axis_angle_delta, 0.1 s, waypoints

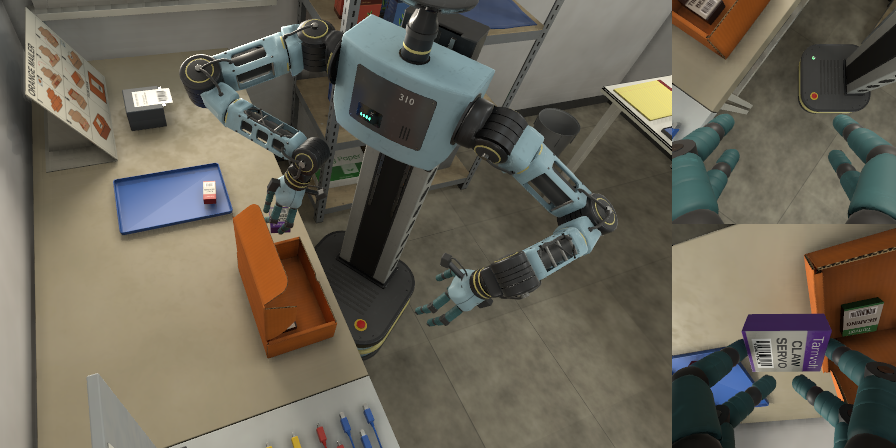R 341 -141 885, 23 -26 -94, 74 67 -1, 59, tips 19 -35 131, 19 40 131, -19 15 128, -19 -15 128. L 328 301 928, -1 -42 -91, -100 0 0, 87, tips 19 51 132, 19 -52 131, -19 -52 131, -19 52 131. Base. Camera 924 293 1794, -57 -26 -78, -55 83 13

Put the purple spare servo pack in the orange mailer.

right position: 6.0 9.6 -0.5; rotation: 0.08 0.01 1.00 6.8; gripper: 4.3; thumb: 0.0 1.5 -0.2; index: 0.0 -2.5 -0.4; ring: 0.0 0.0 0.0
left position: 0.0 0.0 0.0; rotation: -0.87 -0.48 0.10 0.1; gripper: 8.7; thumb: 0.0 0.0 0.0; index: 0.0 0.0 0.0; middle: 0.0 0.0 0.0; ring: 0.0 0.0 0.0
base: 0.0 -0.1 0.1
